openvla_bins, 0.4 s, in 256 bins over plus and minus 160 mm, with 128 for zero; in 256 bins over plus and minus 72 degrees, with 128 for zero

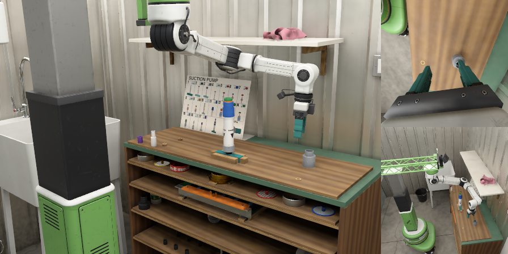R 420 19 1588, -3 96 28, 41 -24 88, 66. Base. Camera 607, -3 -97 -26

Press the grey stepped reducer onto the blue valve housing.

163 156 156 126 130 124 178 128 128 128
